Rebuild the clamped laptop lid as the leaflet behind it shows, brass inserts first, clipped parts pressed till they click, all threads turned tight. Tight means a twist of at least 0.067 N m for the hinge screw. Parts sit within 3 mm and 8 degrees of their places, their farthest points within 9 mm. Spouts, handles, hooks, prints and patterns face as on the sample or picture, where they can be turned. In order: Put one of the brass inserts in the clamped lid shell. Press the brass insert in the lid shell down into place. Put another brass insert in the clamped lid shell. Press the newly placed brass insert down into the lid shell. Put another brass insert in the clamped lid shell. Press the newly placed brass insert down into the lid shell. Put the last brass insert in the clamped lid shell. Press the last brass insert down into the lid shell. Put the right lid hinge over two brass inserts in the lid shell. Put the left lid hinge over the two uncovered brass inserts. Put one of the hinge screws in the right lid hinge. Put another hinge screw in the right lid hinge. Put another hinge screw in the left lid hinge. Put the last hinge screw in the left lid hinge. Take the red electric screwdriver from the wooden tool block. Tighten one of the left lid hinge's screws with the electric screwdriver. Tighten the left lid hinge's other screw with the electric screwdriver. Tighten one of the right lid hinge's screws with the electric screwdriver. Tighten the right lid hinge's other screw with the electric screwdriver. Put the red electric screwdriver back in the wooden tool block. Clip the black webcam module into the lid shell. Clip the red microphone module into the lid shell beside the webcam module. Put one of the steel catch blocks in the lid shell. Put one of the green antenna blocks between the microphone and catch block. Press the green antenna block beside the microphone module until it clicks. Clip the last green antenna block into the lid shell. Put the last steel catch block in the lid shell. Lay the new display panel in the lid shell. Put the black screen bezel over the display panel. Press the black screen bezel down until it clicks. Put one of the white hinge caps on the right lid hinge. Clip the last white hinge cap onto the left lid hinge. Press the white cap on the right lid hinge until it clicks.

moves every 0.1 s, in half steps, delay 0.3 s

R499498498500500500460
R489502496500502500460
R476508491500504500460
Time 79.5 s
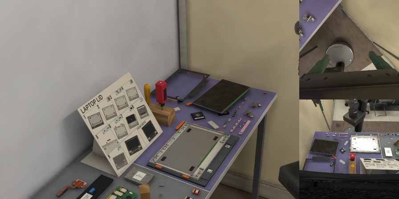C531 R683732671500600500595500532110e663641587

R450518480500510500500
R422528470500514500460
R398536465500518500460
R383544461500522500463
R377546457501524502500
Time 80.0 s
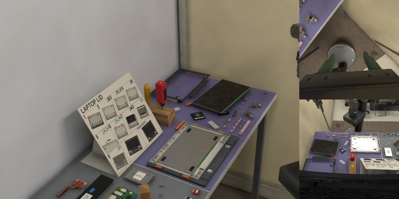C531 R673736668500600500597500526057e661640584

R374546456501524502500
R374546456501524502500
R374548456501524502500
R374546456501524502500
R375546458499524503500
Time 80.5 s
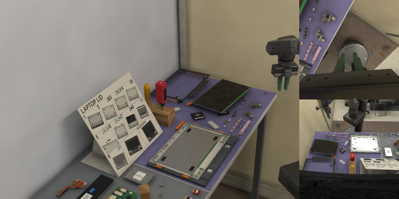C531 R640748657501600500600499505020e654640580

R375548458498524501500
R373548459500524500500
R381544460501522502500
R393540463499520503500
R418530472499516503500
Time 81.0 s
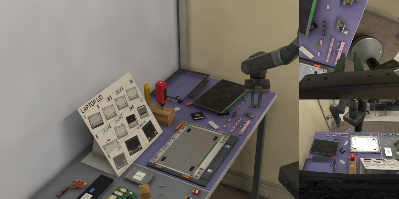C531 R606761646501600500598499482020e641642584

R445520482501510502500
R470510491501506502500
R489502496
hold
hold
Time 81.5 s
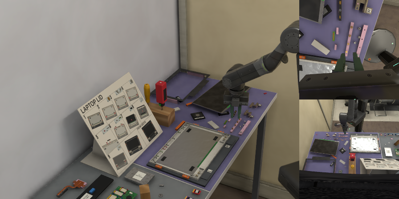C531 R587768639501600500595499470020e629646587

hold
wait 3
R504498498
hold
hold
R500502500
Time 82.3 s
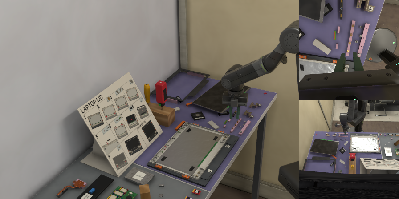C531 R586768639500600500595500470020e629646586

R498522501
R496542500
R496550500
R496548500500502500500
R497534499
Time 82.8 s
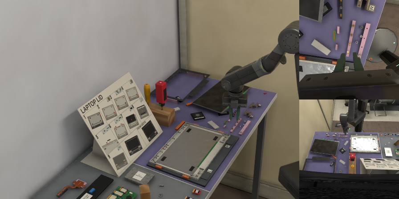C531 R586773639500600500595500470020e626648589

R500520500
R502512499
R504510498
hold
R502500499
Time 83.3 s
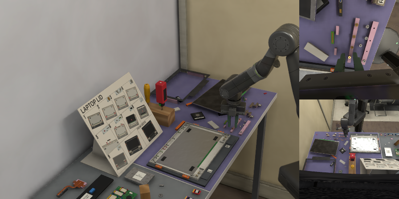C531 R585782639501600500595499469020e620651592

R500498500501500502497
hold
R502498499
hold
R502498499500500500497
hold
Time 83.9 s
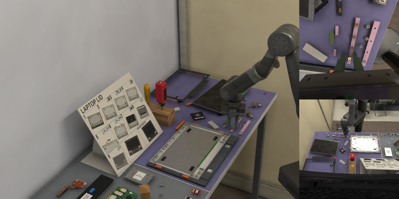C531 R585782639500600500595500469018e620651593

R502500499500500500497
hold
R502498499500500500497
R502498499
R502498499500500500497
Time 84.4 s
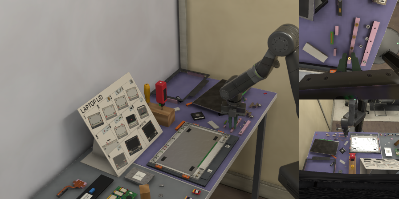C531 R585782639500600500595500469011e620652593

hold
hold
R502482499
R501466497
R497458488500504500500
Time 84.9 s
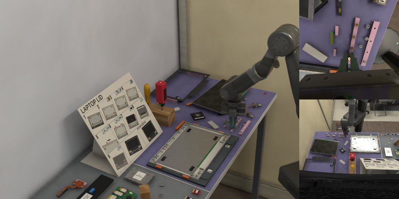C531 R585782639500600500595500469006e620652593

R488460477500510500500
R474474455500520500500
R461490434500528500500
R463504433500528500500
R470512445500524500500
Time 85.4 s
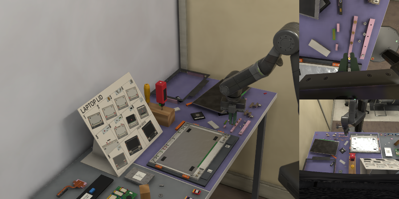C531 R583774636500600500593500464006e624648586

R482522468500516500500
R493528488
R501520497
R502506499
hold
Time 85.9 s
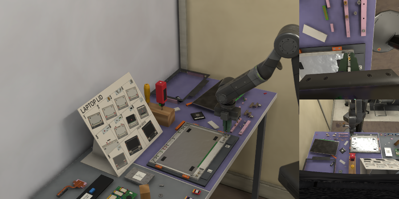C531 R575777622501600501584500445006e619649582

R502498499
hold
R502504499
R500508500
R500510500
R502506499
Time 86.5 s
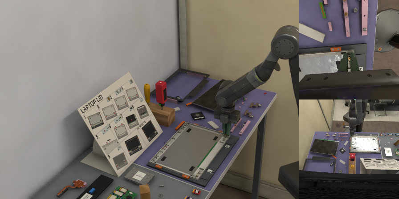C531 R574779622501600500584500446006e618649582

hold
hold
R502500499
R502498499
R502496499
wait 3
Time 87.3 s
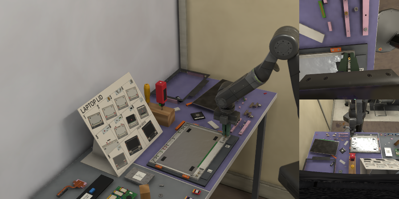C531 R574780622501600500584500446006e618650583

R504500498
R504502498
R504504498
R502504499
hold
hold
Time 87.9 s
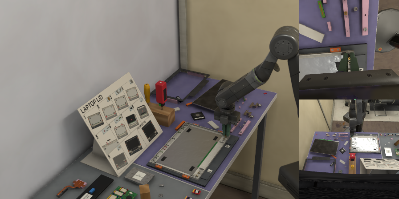C531 R574780622500600501584500446006e618650583

R502500499
R502498499
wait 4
R502502499
R502504499
hold
hold
R502500499
R502498499
R502496499
hold
hold
hold
R502482499
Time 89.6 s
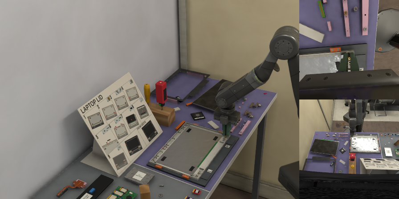C531 R574780622501600500584500446006e618650583

R500466496
R494470485
R488488477
R490512482
R496526491498500501500
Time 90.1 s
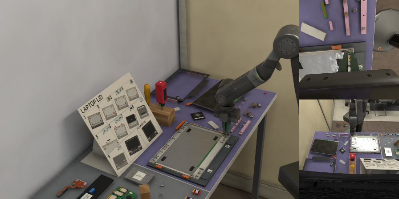C531 R574775621500600500584500446006e621648580

R501520497
R502506499
hold
hold
R502506499
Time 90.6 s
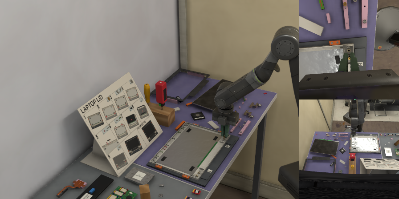C531 R572779618500600500584500446006e618649580

R502510499
R502510499
R503506501
hold
hold
R502500499500500500508
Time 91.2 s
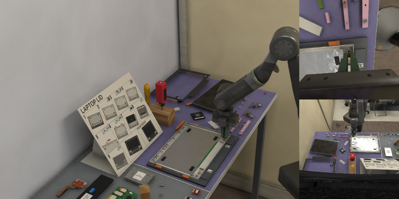C531 R572781618500600500584499446006e617650581

hold
hold
hold
R502498499
R500494496
R498492494
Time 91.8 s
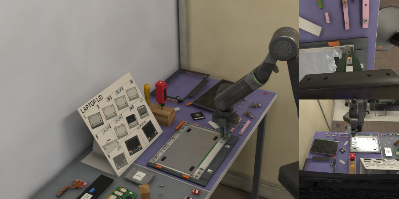C531 R572781618500600500584499446014e616650581

R490492502
R484496509
R489504509
R497508503
R502510499
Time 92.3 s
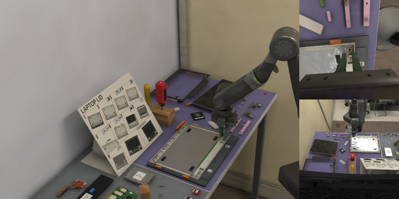C531 R570780619501600500584499446014e616650581

R502512499
R502516499
R502520499
hold
hold
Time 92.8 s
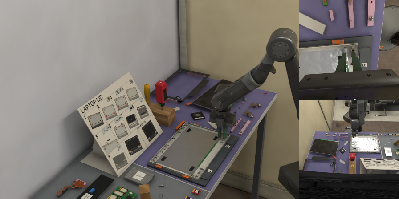C531 R569781619500600500584499446014e614651582

hold
hold
hold
hold
hold
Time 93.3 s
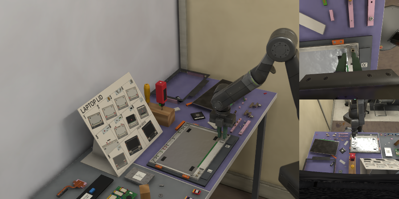C531 R569781619501600499584499446014e614651582

hold
hold
hold
hold
hold
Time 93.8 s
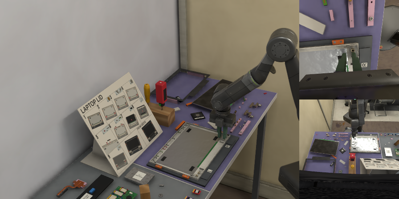C531 R569781619501600499584499446014e614651582

R502520499
R502514499
R502498499
R505480502
R511458511
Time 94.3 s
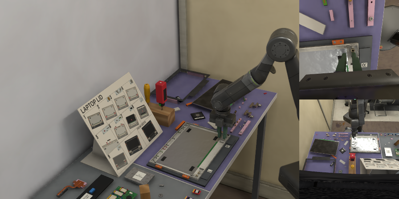C531 R569781619501600499584499446014e614651582

R524454527501500502506
R541472550
R559490571
R571498589
R570502587
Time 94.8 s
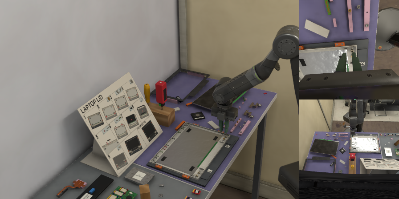C531 R575773627500600499584500446014e621648582

R558508569
R539514544502500499500
R518522523
R508524508
R503514501
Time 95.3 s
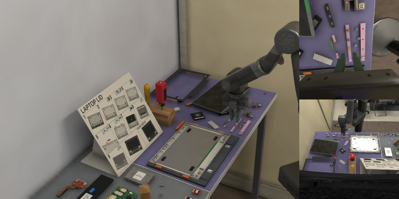C531 R589775644500600499584500446020e626649592

hold
hold
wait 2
R502504499
R504508498
R504512498
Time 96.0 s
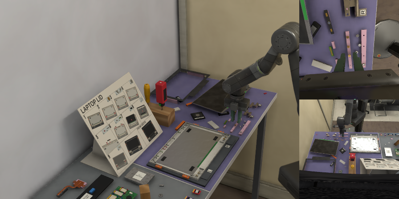C531 R590778645500600500584500446020e624650594

R502512499
R502512499
R502510499
R501506497
hold
